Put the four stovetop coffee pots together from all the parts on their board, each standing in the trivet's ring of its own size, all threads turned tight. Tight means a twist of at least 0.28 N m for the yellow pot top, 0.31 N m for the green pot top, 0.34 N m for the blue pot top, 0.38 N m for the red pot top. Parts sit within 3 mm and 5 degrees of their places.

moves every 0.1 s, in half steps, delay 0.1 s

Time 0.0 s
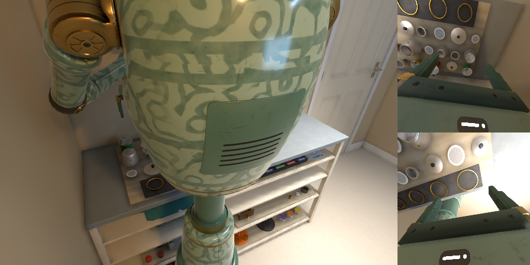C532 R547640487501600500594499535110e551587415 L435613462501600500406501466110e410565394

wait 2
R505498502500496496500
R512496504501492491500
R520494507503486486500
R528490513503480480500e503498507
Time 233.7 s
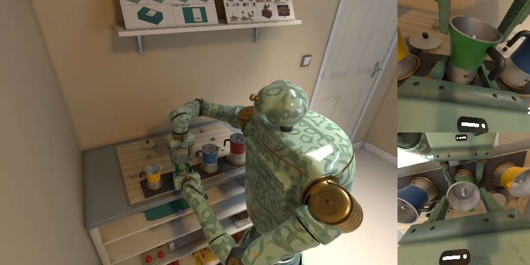C532 R482666449499600500407499463073e502631516 L480682450471531591595500530068e534674339

R502504499498614501500
R502504499498612501500
R500504500500612500500
R502504499500588500500
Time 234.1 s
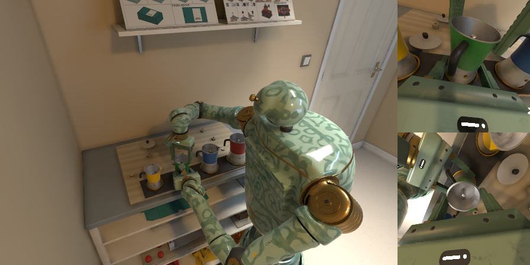C532 R482667449499600500411499545073e501634515 L480682450471531591595500530068e534674339

R502502499500544500500
R502504499500510500516
hold
hold
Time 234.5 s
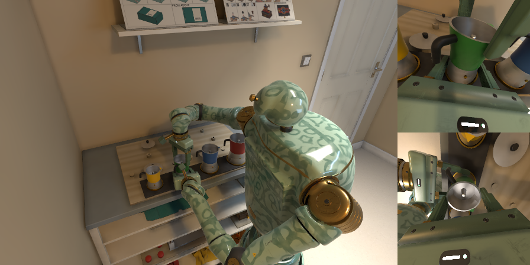C532 R482667449499600500428500569088e501637514 L480682450471531591595500530068e534674339

R500498500500500500500
R500494500500476500500
R500488500500432500500
R500482500500402500500
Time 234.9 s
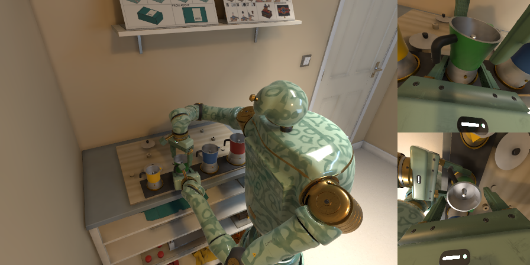C532 R482666449499600500419499559089e501636514 L480682450471531591595500530068e534674339

R500480500500394500500
R500482500500394500500
R503486501500392500500
R503490501500392500500
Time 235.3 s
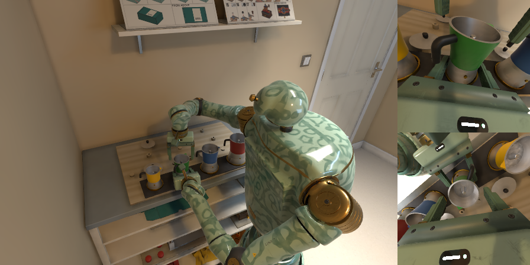C532 R482663449500600500401500483089e501630515 L480682450471531591595500530068e534674339

R500494500500392500500
R500498500500392500500
R500500500500394500500
R502500499500394500500
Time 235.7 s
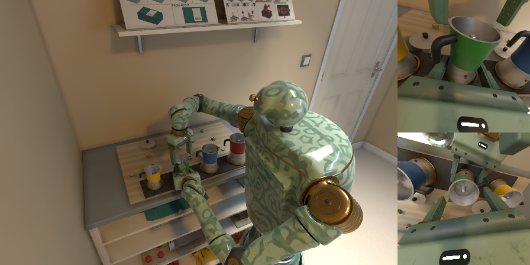C532 R482662449500600500437500423089e501625516 L480682450471531591595500530068e534674339

R502498499500392500500
R501500502500392500500
R501506502498394501500
R500512500498392501500
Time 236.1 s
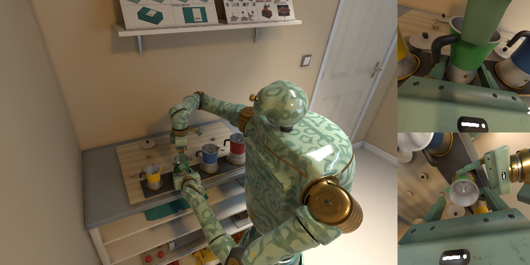C532 R482662449500600500522500402089e501622517 L480682450471531591595500530068e534674339

R502516499500392500500
R500516500500392500500
R501516502500392500500
R501514502500418500500
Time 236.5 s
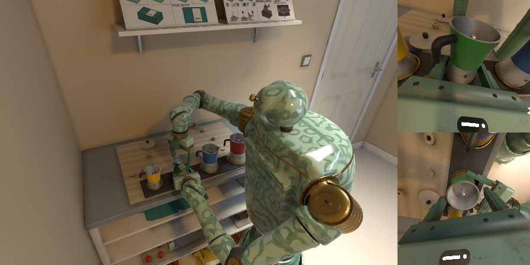C532 R482666449500600500586500449089e502620518 L480682450471531591595500530068e534674339

R500506500500462500500
R502500499500490500475
hold
hold
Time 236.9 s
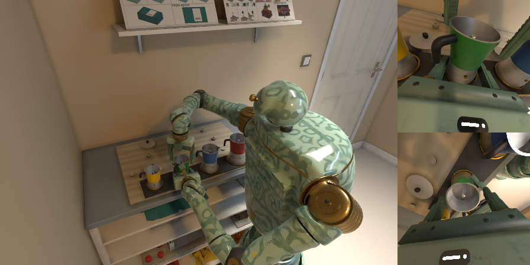C532 R482667449500600500597500475073e503620518 L480682450471531591595500530068e534674339

hold
R502500499500524500500
R502500499500568500500
R502500499500598500500
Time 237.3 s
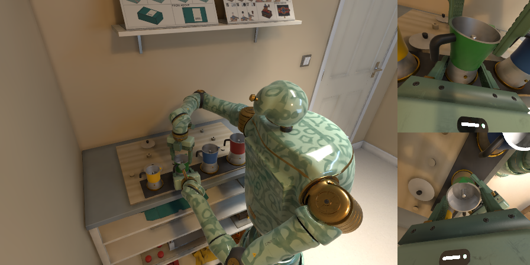C532 R482667449500600500592500461072e503620518 L480682450472531591595500530068e534674339

R500500500500606500500
R500500500500606500500
R502500499500608500500
R502500499500608500500
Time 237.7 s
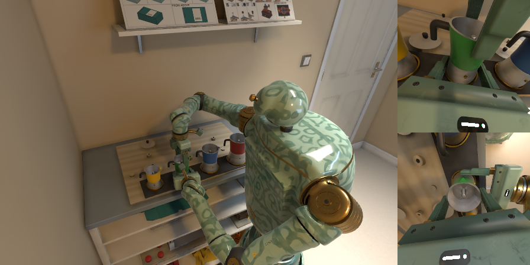C532 R482667449500600500537500407072e502623518 L480682450472531591595499530068e534674339

R502500499500608500500
R500500500500608500500
R500500500499608498500
R500500500499608498500
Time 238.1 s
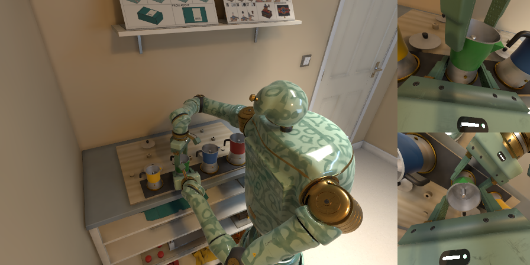C532 R482667449499600500458499409072e502626517 L480682450472531591595499530068e534674339

R502500499502608499500
R502500499502606499500
R502500499499606498500
R502500499499608498500
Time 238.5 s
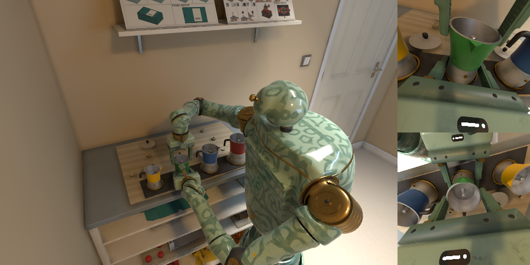C532 R482667449499600500405499468072e502630516 L480682450471531591595499530068e534674339

R502500499499608498500
R502500499499606498500
R502500499499606498500
R502500499497584499500
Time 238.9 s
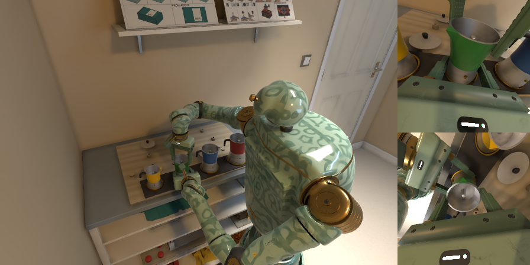C532 R482667449499600501412499547072e501634515 L480682450472531591595500530068e534674339

R502500499497540499500
hold
hold
R502500499499500498517
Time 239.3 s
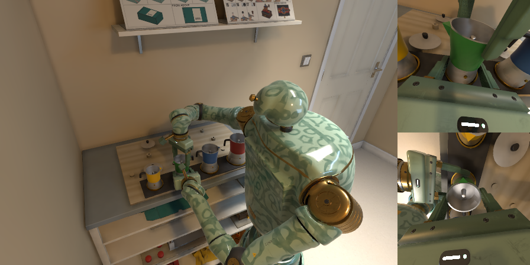C532 R482667449499600500428499569072e501636514 L480682450471531591595500530068e534674339

hold
hold
hold
R500496500500492500500
R500488500500452500500
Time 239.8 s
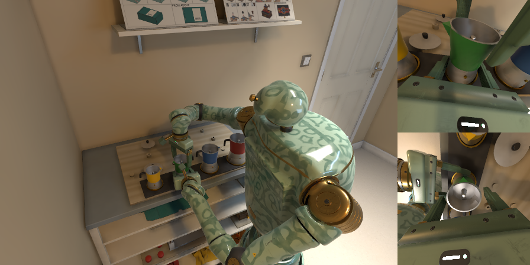C532 R482667449500600500428500569089e501637514 L480682450471531591595500530068e534674339

R500478500500408500500
R500474500498388501500
R500478500498386501500
R500488500500384500500
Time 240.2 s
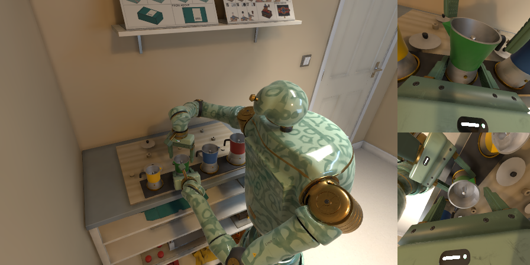C532 R482664449500600500402500519089e501631515 L480682450471531591595500530068e534674339

R500496500500384500500
R500498500500384500500
R500498500501384502500
R502500499501384502500
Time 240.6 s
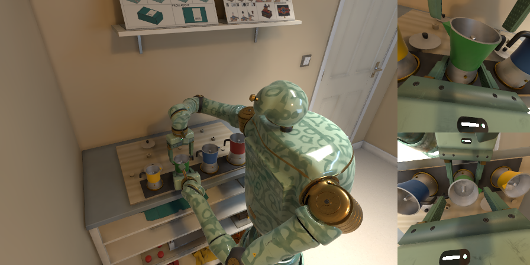C532 R482662449500600500422500437089e501626516 L480682450471531591595500530068e534674339

R502500499500384500500
R500502500500386500500
R500508500500384500500
R501514502500384500500
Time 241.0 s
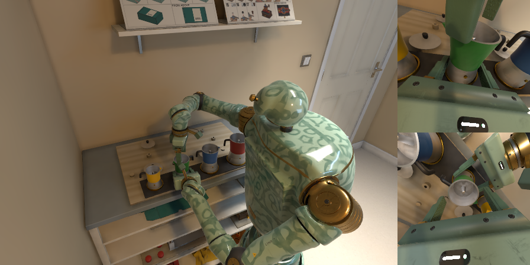C532 R482662449499600500498500400089e501622517 L480682450471531591595500530068e534674339

R501516502500384500500
R500518500500386500500
R500516500500394500500
R502510499500432500500
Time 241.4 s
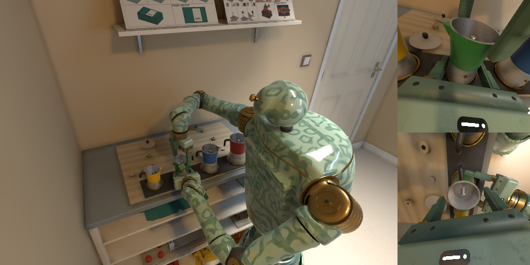C532 R482666449499600500575501434089e502621518 L480682450471531591595500530068e534674339

R502502499500476500474
hold
hold
hold
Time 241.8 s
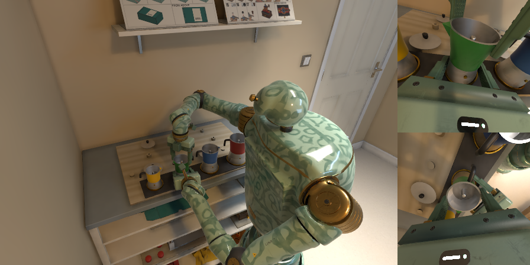C532 R482667449499600500592501460072e502620518 L480682450471531591595500530068e534674339

R502500499499508498500
R502500499499548498500
R502500499500592500500
R502500499500612500500
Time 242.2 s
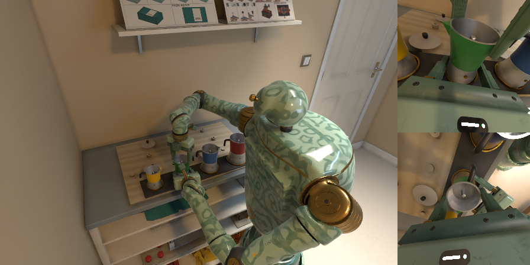C532 R482667449500600500585500447072e502621518 L480682450472531591595499530068e534674339

R502500499500614500500
R502500499500616500500
R502500499500616500500
R502500499500616500500
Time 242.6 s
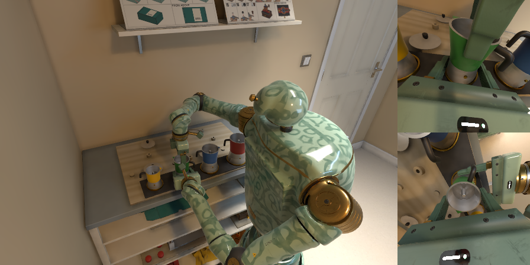C532 R482667449499600500516500401072e502624517 L480682450471531591595500530068e534674339

R502500499500616500500
R502500499500616500500e499510498
R500500500500614500500
R500500500500614500500
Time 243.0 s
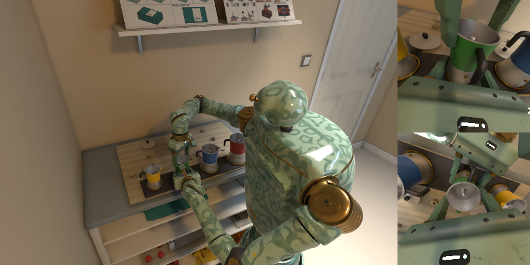C532 R482668449499600500444500417072e502627517 L480682450471531591595500530068e534674339

R500500500500614500500
R502500499500614500500
R502500499500610500500
R502500499498586501500
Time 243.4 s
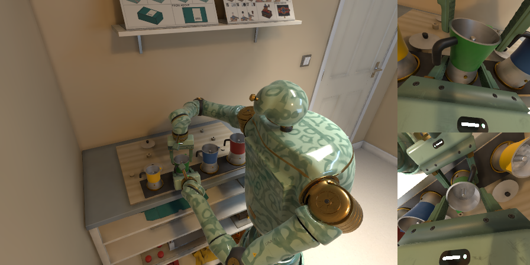C532 R482668449499600500400499500072e502631516 L480682450471531591595499530068e534674339

R500500500498562501500
R500500500500554500500
R499500498500550500500
R497500499500534500500
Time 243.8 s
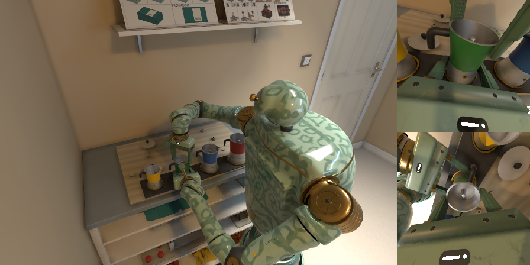C532 R482668449499600500411500545072e502634516 L481682450473531591596500528068e533673338

R498500501500518500500 L496506500
hold
hold
hold
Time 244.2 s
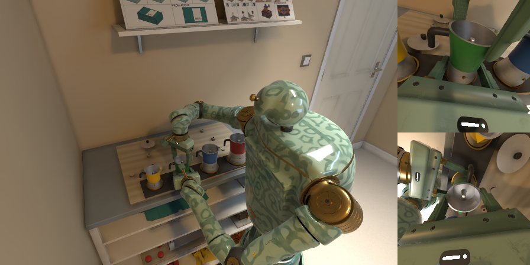C532 R482668449499600500419500559073e501634515 L481681450474530592596500528068e533673338

hold
R499500503
hold
hold
R499500503500506500516 L496506500498494501522
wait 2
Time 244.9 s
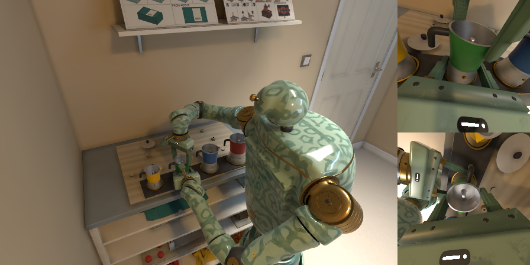C532 R482668449500600500420500560074e502634515 L481681450473530592596500528067e533673338

hold
R502494499 L506494487
R502482499 L511486466
R502474499 L517480442
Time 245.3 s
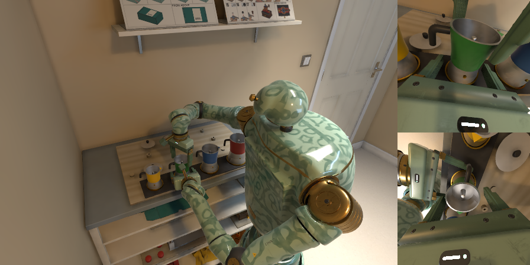C532 R482668450500600500421500561089e502634515 L480682449471531591595500530089e534674338

R501472497 L522476428e511494427
R502478499 L520480441
L510488470
hold
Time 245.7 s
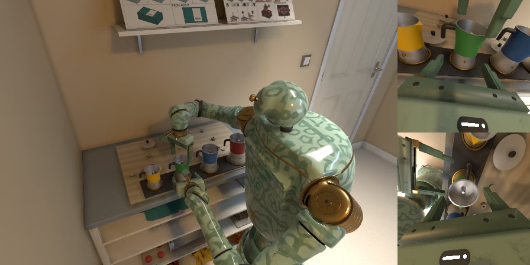C532 R482663449499600500421500562089e500632515 L484678437471531590595501531089e537674325

hold
R500498500
R494490507 L503494490
R484476519 L505484474
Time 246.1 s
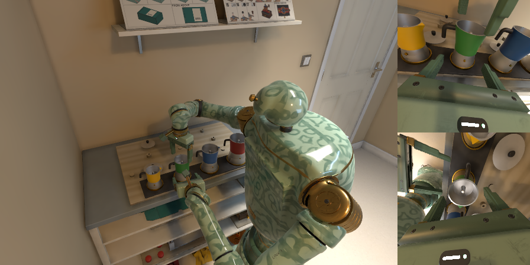C532 R482662449500600500421500562089e500631515 L485677435471531591595500530089e537673324

R468474540500500500493 L511474451501498497500
R451486562 L515466428
R439500577500500500484 L517460414500498500500
R434512581 L518458407500496500500
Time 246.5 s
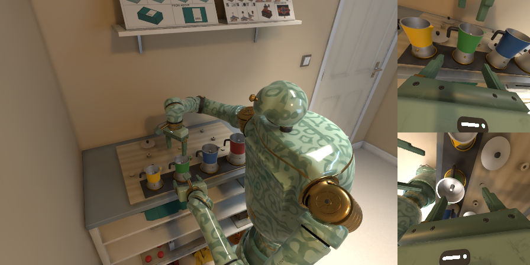C532 R474658458500600500421500561082e504627519 L487672424470531590595499531089e540671314

R433520583501500502481 L517458406500496500500
R433524583 L517458404500496500500
R433526583501500502488 L517458404500496500500
R434530581 L519460403500496500500
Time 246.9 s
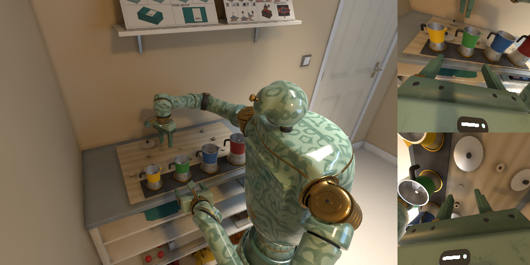C532 R460662476500600499421500561049e510626524 L491663404467531589594500535089e548665297

R434534581 L519460403501496502500
R434536581 L517460404503496501500
R434536579 L516460402502496499500
R434538579 L516460402500496500500
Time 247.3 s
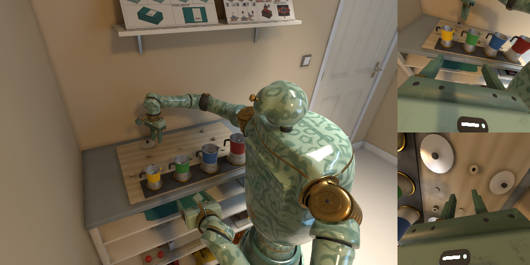C532 R445669493500600499421501561037e509627524 L495654383464531588593501538089e562657282

R437542575 L517460404500496500500
R438544573 L516460402502496499500
R447542563 L516462402502496499500
R460536547 L517462404
